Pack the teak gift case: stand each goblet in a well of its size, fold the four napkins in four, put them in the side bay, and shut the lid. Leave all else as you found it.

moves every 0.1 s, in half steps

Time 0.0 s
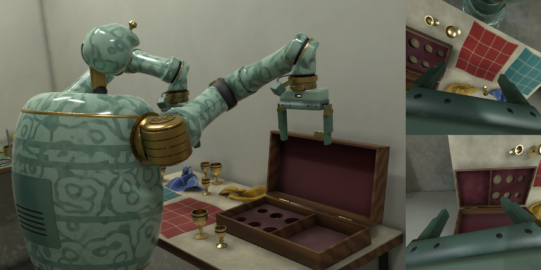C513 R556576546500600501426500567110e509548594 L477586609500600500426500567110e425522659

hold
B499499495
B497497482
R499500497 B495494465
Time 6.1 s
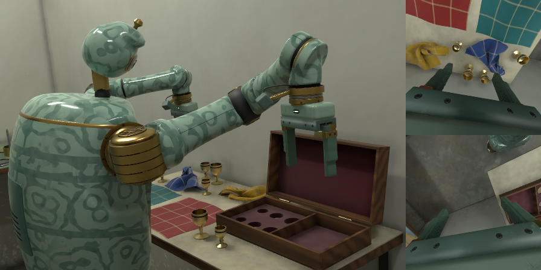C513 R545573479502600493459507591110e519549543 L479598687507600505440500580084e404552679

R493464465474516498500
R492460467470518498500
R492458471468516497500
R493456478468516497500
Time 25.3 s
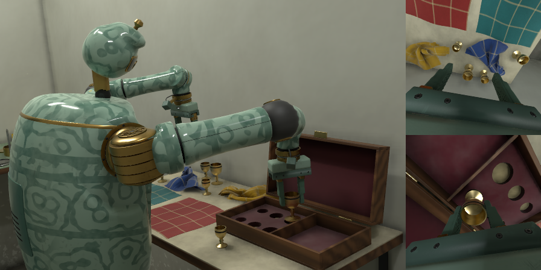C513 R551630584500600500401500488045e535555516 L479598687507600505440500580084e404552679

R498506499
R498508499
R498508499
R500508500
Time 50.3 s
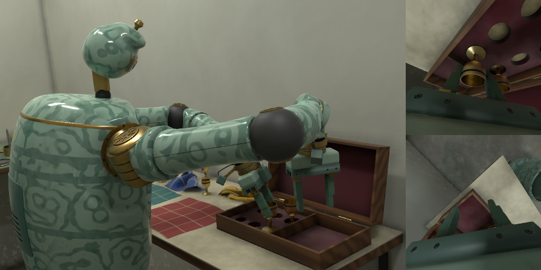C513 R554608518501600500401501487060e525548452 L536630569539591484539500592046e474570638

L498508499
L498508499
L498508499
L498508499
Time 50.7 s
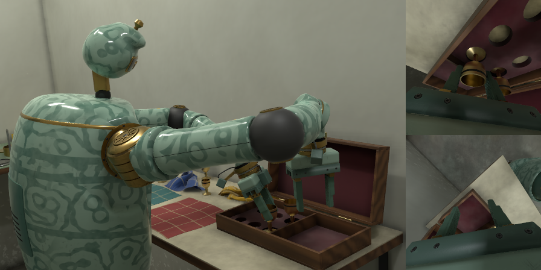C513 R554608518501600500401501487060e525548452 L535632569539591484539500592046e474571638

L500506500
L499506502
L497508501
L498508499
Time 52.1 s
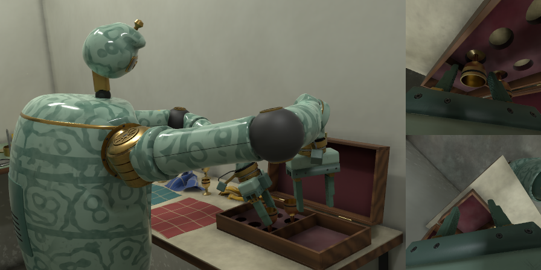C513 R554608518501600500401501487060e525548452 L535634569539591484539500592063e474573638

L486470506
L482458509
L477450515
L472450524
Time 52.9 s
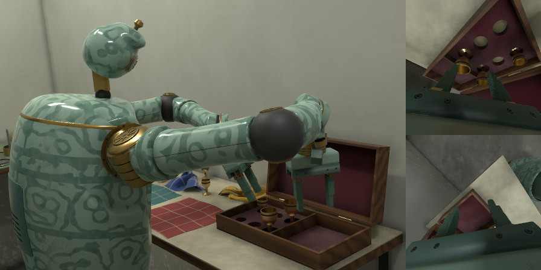C513 R554608518501600500401501487060e525548452 L525620581541590486532500595063e466562651

L473496562501486503500
L474496563502486501500
L473496562500486500500
L470496563500486500500
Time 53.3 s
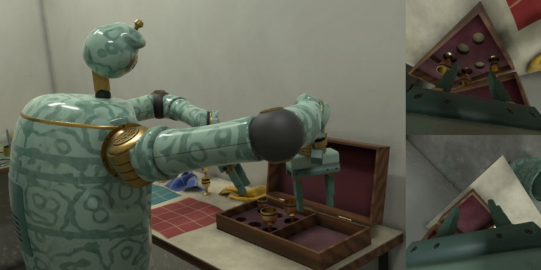C513 R554608518501600500401501487060e525548452 L520619593541590490523500597063e457561660

L472496564500486500500
L472496564500486500500
L473496562502486501500
L472496564502484501500
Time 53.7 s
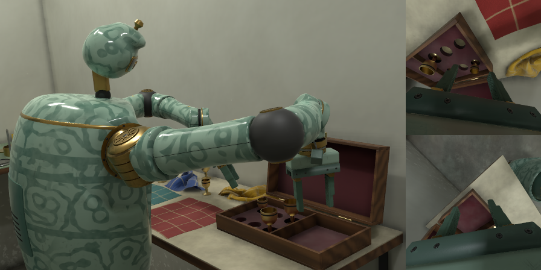C513 R554608518501600500401501487060e525548452 L514618608542590495512500599063e447560668

L473496562500484500500
L473496562500486500500
L472498564499486502500e445492524
L473498565499486502500
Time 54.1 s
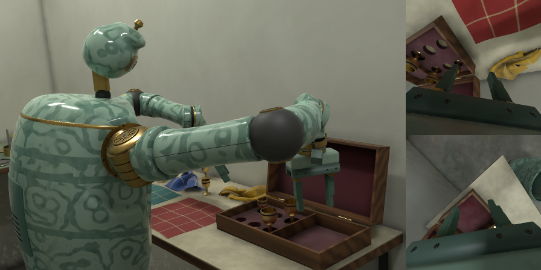C513 R554608518501600500401501487060e525548452 L508618622542591500501500600063e435559674

L476498564500486500500
L480500566502486501500
L484502566502486501500
L486502567500486500500
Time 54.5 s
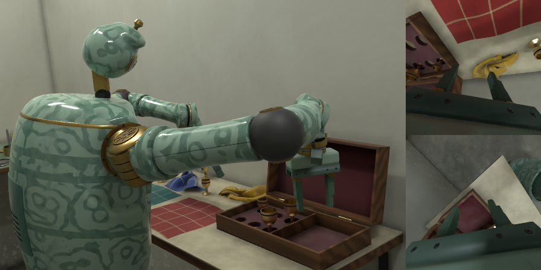C513 R554608518501600500401501487060e525548452 L503618636542591504490500600063e423560678

L486502567500488500500
L486502567500488500500
L488504568500486500500
L486504567500486500500
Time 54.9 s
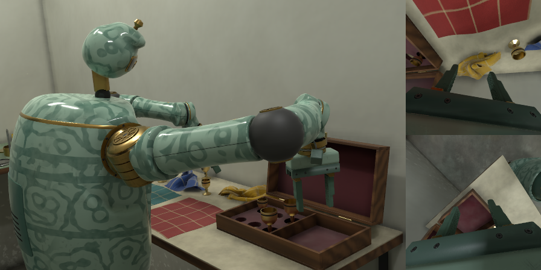C513 R553608518501600500401501487060e525548452 L501619650542591508481501598063e414561679

L485502569502486501500
L486502567502488501500
L486502567500488500500
L485502569501486498500
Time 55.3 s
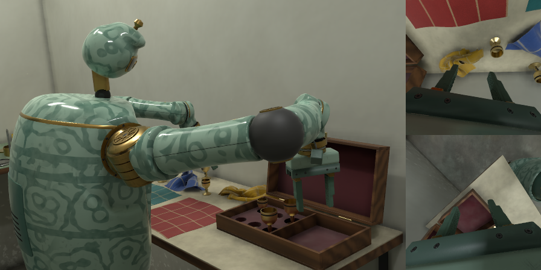C513 R554608518501600500401501487060e525548452 L498619665540591512472500596063e407562680

L486502567501486498500
L486502567500486500500
L485502569500486500500
L486502567502486501500
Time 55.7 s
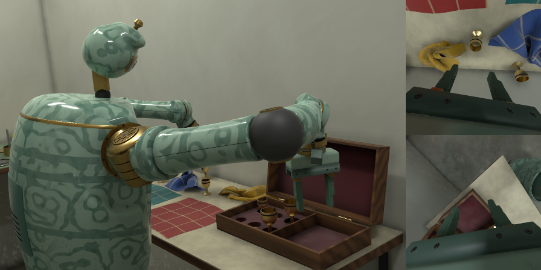C513 R554608518501600500401501487060e525548452 L495620679539591516462500593063e402563680

L486502567502488501500
L486502567500488500500
L485502569500486500500e491494500
Re500492504 L485502569500486500500
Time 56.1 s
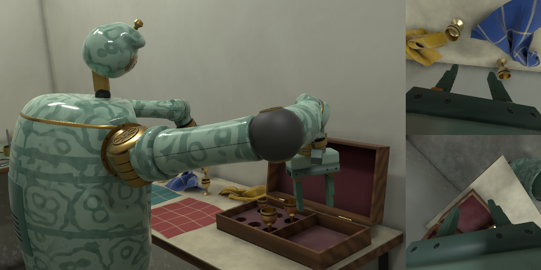C513 R553608518501600500401501487060e525548452 L492621694537591519454500589063e400563680

L487502565501486498500
R498498499500500500500 L486502567503486499500
L486502567502486501500
L489506566500488500500
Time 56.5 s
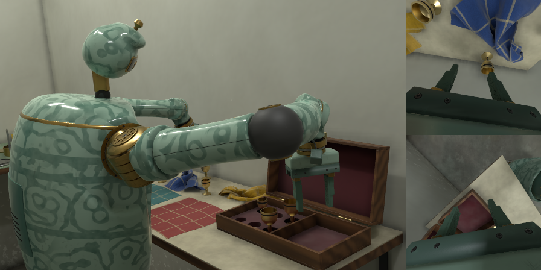C513 R553608518501600500401501487060e524547452 L490621707536591523446500584063e400563680

L493518562500490500500
L499532555500490500500
L511544539
L519554525
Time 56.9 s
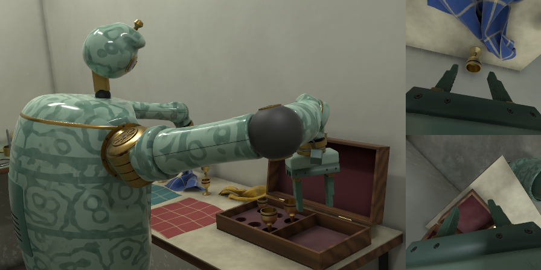C513 R553608518500600500401500487060e524547452 L489628720533591525440501580063e405565680

L519552516503500499500
L516546513
L512532508
L509518505
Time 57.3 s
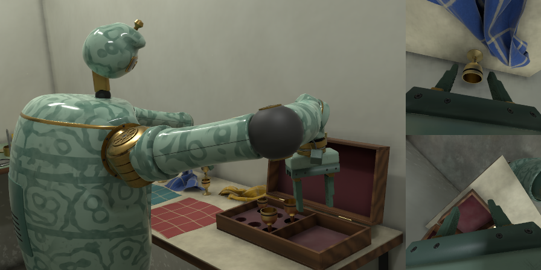C513 R553608518500600500401500487060e524547452 L493638723534591526440500580063e411569680

L504508502
hold
hold
hold
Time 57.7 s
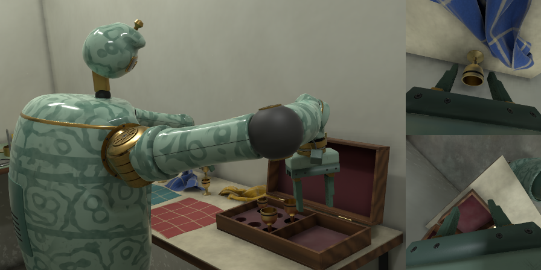C513 R553608518500600500401500487060e524547452 L493639723534591526440500580063e412570679

L498498499500500500496
hold
L500498500500500500496
hold
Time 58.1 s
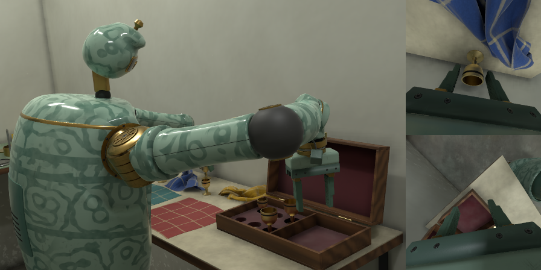C513 R553608518500600500401500487060e524547452 L493639723534591526440500580055e412570679

L501500498500500500496
hold
L498498499500500500496
hold
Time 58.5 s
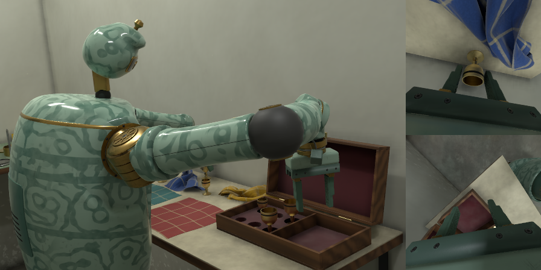C513 R553608518500600500401500487060e524547452 L493639723534591526440500580047e412570679

L500498500500500500496
hold
L498500499500500500496
hold
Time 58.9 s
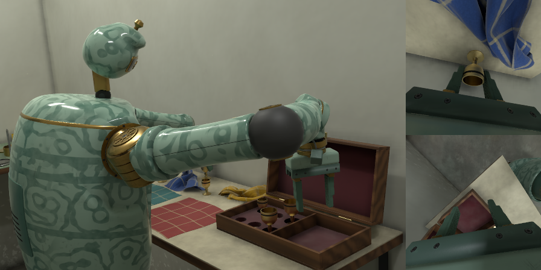C513 R553608518500600500401500487060e524547452 L493639723534591526440500580039e412570679

L498498499500500500496
L500498500
L500498500500500500496
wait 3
L500490500
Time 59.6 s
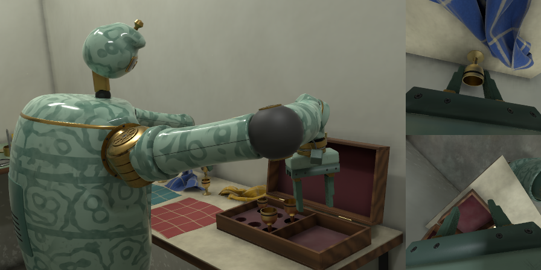C513 R553608518500600500401500487060e524547452 L493639723533591526440500580038e412570679

L500478500
L498460499
L498444499
L499428497e490470502
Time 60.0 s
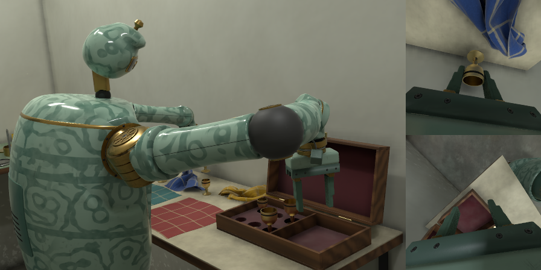C513 R553608518500600500401500487060e524547452 L493630723534591526440500580038e410567680

L501424489500502500500e488468501
L506440467500508500500
L512462441500514500500
L516480425500518500500
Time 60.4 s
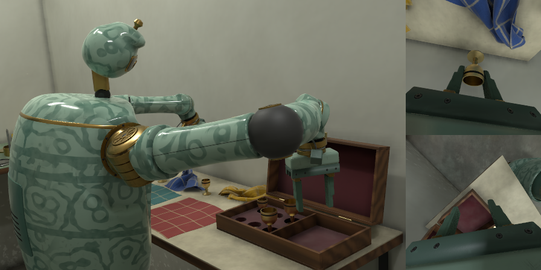C513 R553608518500600500401500487060e524546452 L495619715535590524445499584038e407562680

L519492420498520499500
L518498417498520499500
L518500417500520500500
L518498417500520500500
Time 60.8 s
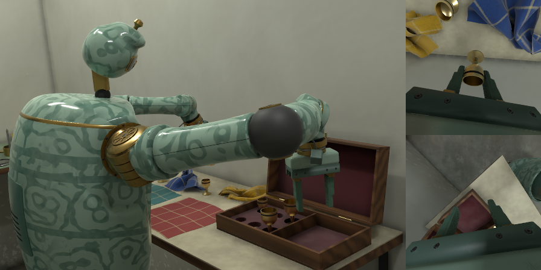C513 R553608518500600500401500487060e524546452 L499618697539590518458499591038e406562680

L518498417499520502500
L519498415499520502500e513492500
L520498416498520499500e516492499
L520496418498520499500e516496499
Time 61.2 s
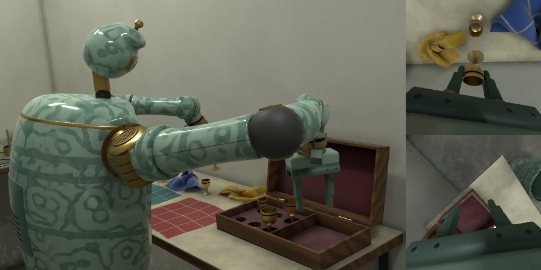C513 R553608518500600500401500487060e524547452 L504618680541591512472500596038e409561680

L518498417500520500500e523496498
L516498416500520500500
L518498417500520500500
L518498417500520500500
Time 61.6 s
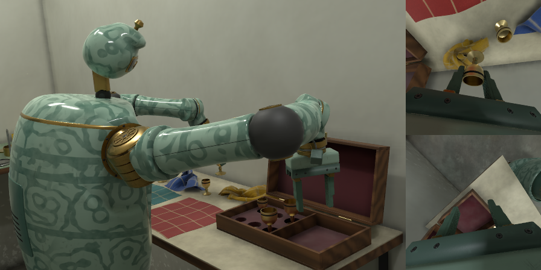C513 R553608518500600500401500487060e524547452 L508618662542591506486499599038e414561679

L516498416500520500500
L517496419498520499500
L518496417498520499500
L518498417500520500500
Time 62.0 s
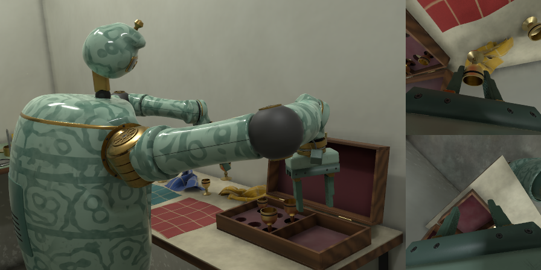C513 R553608518500600500401500487060e524547452 L511617644543590500501500600038e423561678

L516498416500520500500
L516498416500520500500e551492483
L518498417500520500500
L521496419498520499500
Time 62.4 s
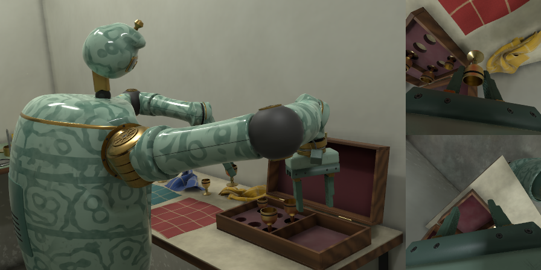C513 R553608518500600500401500487060e524547452 L515617626542591494516499599038e434559674

L525498421498518499500
L536498429500516500500
L550500438500514500500
L558500444500512500500
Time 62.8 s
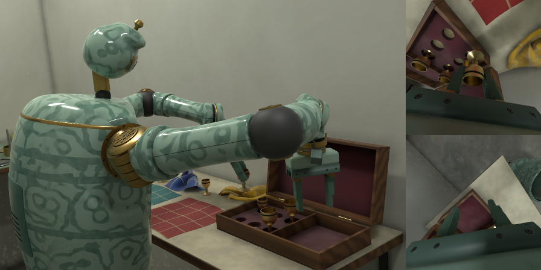C513 R553608518500600500401500487060e524547452 L524618612540591489527500596038e447560668

L562500444500512500500
L563500447501512498500
L563502447499512497500
L560510452499512497500
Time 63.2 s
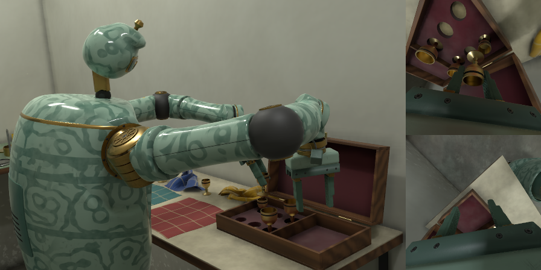C513 R553608518500600500401500487060e524547452 L538618600539591485535500594038e460562657

L553522458501510498500
L534540473
L514550489
L502542501498500499500
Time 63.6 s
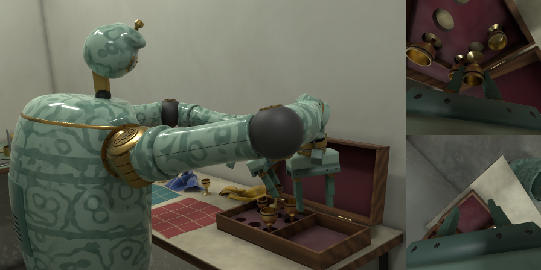C513 R553608518500600500401500487060e524547452 L544627595539591484539500592038e467567650

L499526502
L499512502
hold
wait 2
L498500499
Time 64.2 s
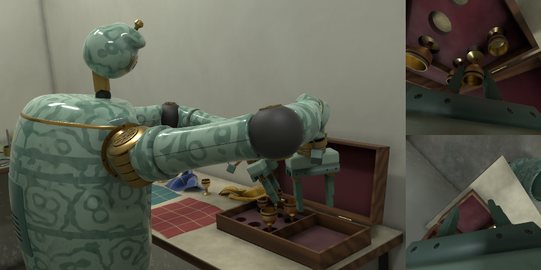C513 R553608518500600500401500487060e524547452 L544630595539590483539500592038e467570650

L496504498
L496506498
L496508500
L497508501
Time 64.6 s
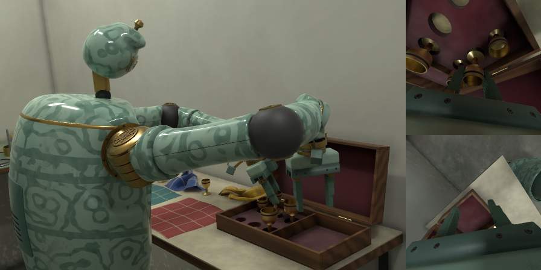C513 R553608518500600500401500487060e524547452 L544631595539590483539500592038e467571650

L498508499
L500506500
L500508500
L498508499
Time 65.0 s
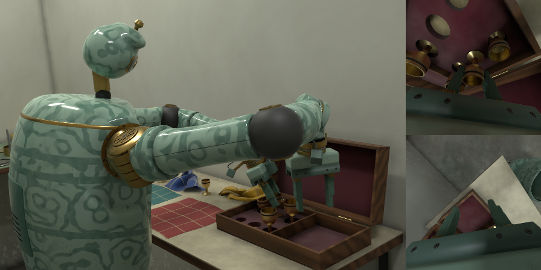C513 R553608518500600500401500487060e524547452 L544633595539591483539500592038e467572650

L498508499e501498498
L498506499
L500506500
L497508501
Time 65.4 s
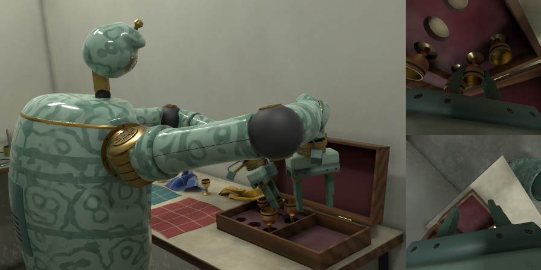C513 R553608518500600500401500487060e524547452 L544635595539590483539500592038e467572649

L497508501
L498508499
L500508500
L500506500
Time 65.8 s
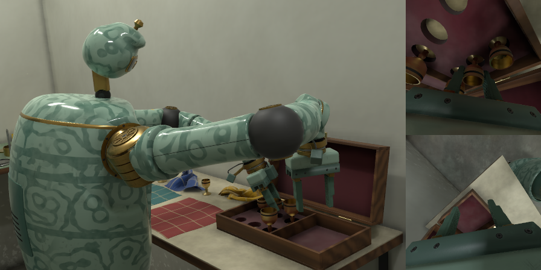C513 R553608518500600500401500487060e524547452 L544637595539590483539500592038e467573649

hold
L500498500
hold
hold
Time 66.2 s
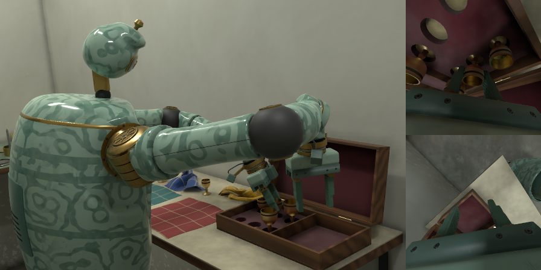C513 R553608518500600500401500487060e524547452 L544637595539591483539500592038e467573649

hold
hold
hold
L497500501500500500518
hold
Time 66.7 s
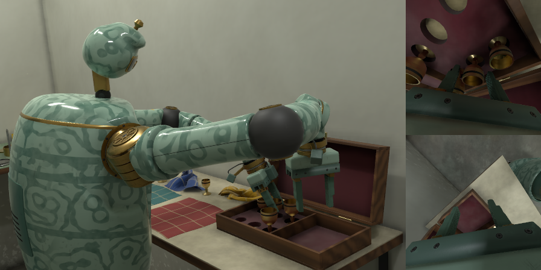C513 R553608518500600500401500487060e524547452 L544637595539591483539500592056e467574649

hold
L500498500
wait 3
L496492500
L492484503
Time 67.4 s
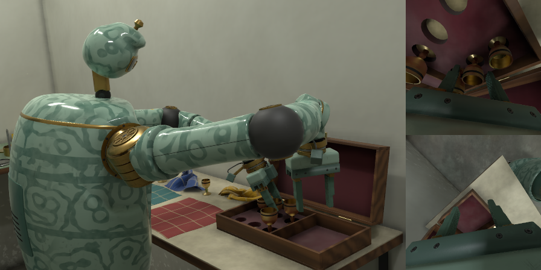C513 R553608518500600500401500487060e524547452 L543636595539590483539500592056e466573649

L487470504
L480458508
L474446511501500498500
L469444516
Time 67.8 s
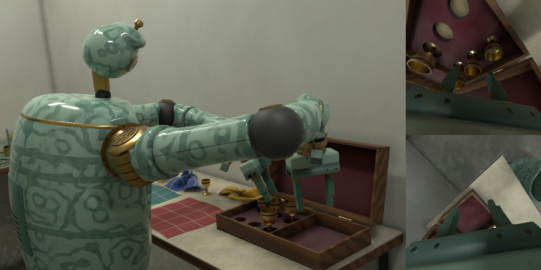C513 R553608518500600500401500487060e524547452 L539627597540590484539500592056e464568653

L463454528500496500500
L458468542499492502500
L457484550500490500500
L458494555500490500500
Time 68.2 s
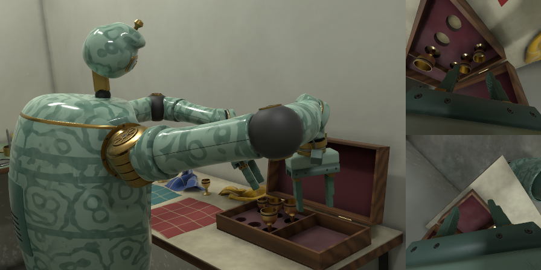C513 R553608518500600500401500487060e524547452 L530621606541590486533500594056e456563661

L457500557502490501500
L457500557499488502500
L456500556499488502500
L456500556500488500500
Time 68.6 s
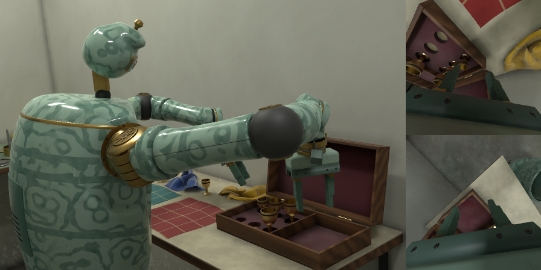C513 R553608518500600500401500487060e524547452 L521621619542590489525500597056e444563670

L457500554502488501500
L458500555502490501503
L457500557500490500500
L456500556500488500500
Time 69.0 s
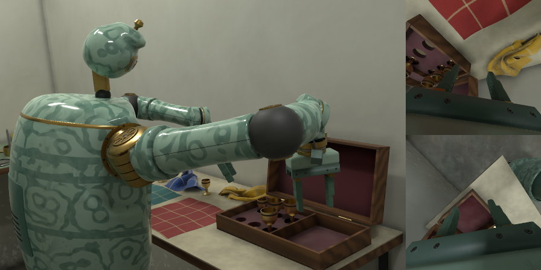C513 R553608518500600500401500487060e524547452 L513621629543590492518500598059e431563675

L456498556499488502500
L458498555499488502500e444492514
L458500555500490500500
L457500557500490500500
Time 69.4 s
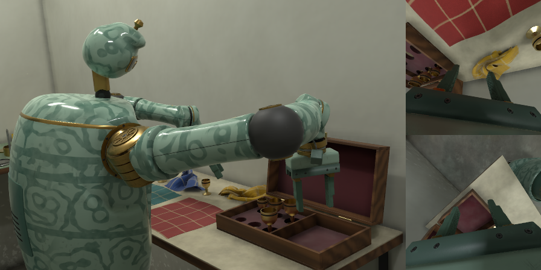C513 R553608518500600500401500487060e524547452 L503621643543590496509500600059e418562679

L455500558500488500500
L456498556502488501500
L457498557502488501500
L458500555500488500500
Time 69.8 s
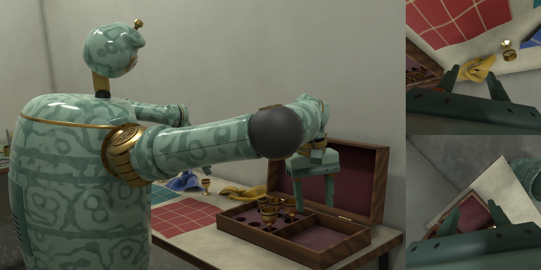C513 R553608518500600500401500487060e524547452 L494621655543590500500500600059e405563680

L457500554500488500500
L456500556500488500503
L457500557500490500500
L457500557500488500500
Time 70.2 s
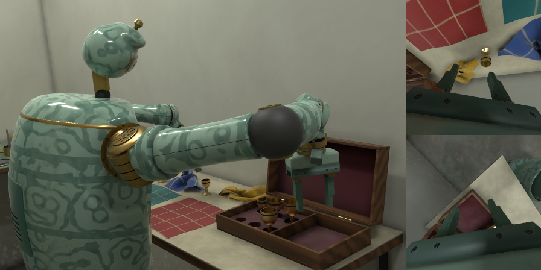C513 R553608518500600500401500487060e524547452 L485621667543590503492500600062e392563679

L456500556500488500500
L456498556499488502500
L456498556499488502500
L457500557502488501500
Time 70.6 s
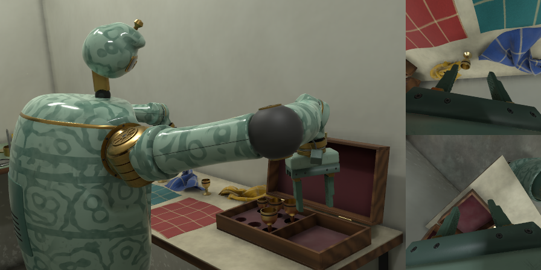C513 R553608518500600500401500487060e524547452 L476621679542590507483501599062e381564676

L457500557502490501500
L456498556500490500500
L457500554500488500500
L457500554500488500500
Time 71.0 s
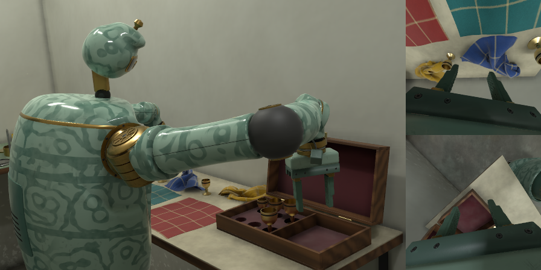C513 R553608518500600500401500487060e524547452 L467621691541590510475500597062e373563673

L457498557500488500500
L456498556500488500500
L456500556502488501500
Re501500498 L456500556502488501500e480508490
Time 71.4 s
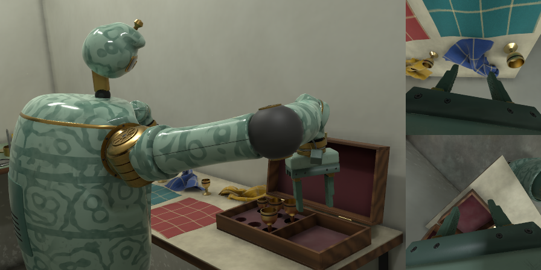C513 R553608518500600500401500487060e524547452 L457621703540590514467500594062e368563671

L456500556500488500500
L458498555500488500503
L455500558500488500500
L458504555500490500500
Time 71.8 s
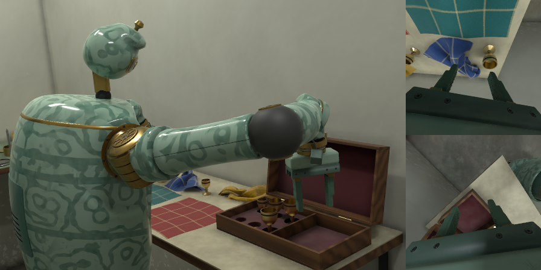C513 R553608518500600500401500487060e524547452 L448621715539590517459500591065e365564669

L469518552502490501500
L485532546502490501500
L502548535
L516556522500498500497
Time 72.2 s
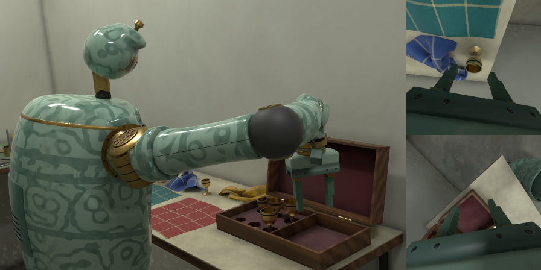C513 R553608518500600500401500487060e524547452 L446629724538591519454500589063e367564670

L522556514
L520548508
L515532506
L507518504
